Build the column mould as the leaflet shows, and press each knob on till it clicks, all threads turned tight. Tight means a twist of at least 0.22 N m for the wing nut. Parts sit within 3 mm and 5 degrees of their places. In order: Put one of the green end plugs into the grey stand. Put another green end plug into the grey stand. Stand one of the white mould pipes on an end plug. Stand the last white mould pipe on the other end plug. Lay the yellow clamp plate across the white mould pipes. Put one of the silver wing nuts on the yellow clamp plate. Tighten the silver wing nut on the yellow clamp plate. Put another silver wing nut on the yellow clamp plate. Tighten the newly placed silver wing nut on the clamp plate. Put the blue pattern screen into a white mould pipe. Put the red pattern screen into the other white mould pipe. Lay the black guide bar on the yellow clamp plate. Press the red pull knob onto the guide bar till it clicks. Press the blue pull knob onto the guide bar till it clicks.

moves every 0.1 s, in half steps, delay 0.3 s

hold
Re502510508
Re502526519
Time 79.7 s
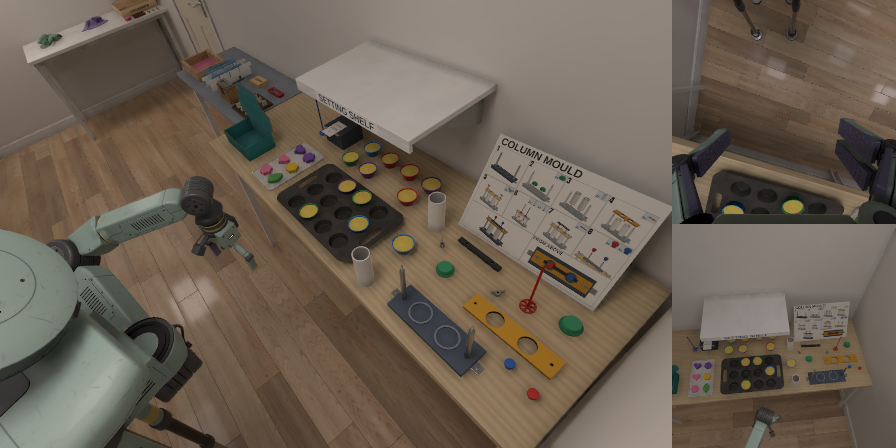C547 R397696406500600500417500556120e311654387

hold
Re503514510
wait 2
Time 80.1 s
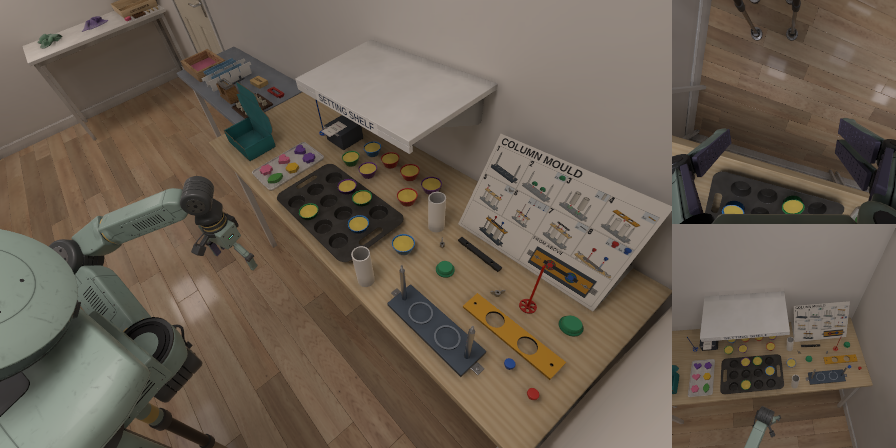C547 R397696406500600500417500556120e311658389

hold
B501499500
B504496500
B508490500
B513483500
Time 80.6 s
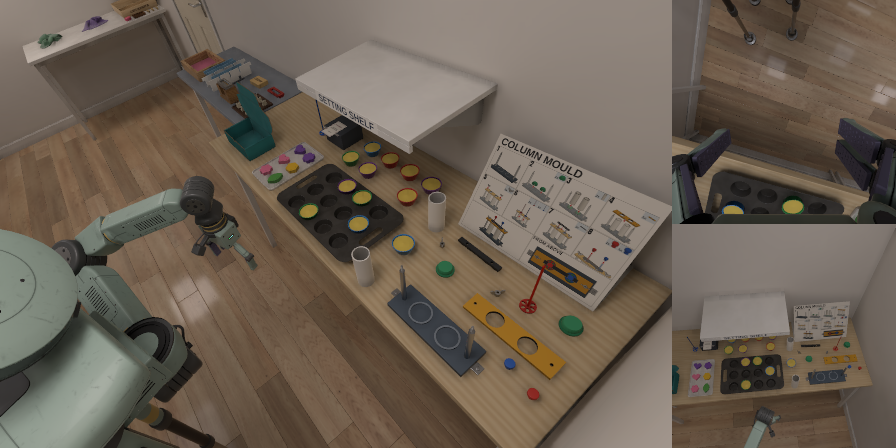C547 R397696406500600500417500556120e312659390

B518477501
B523472501
B527466501
B529463501
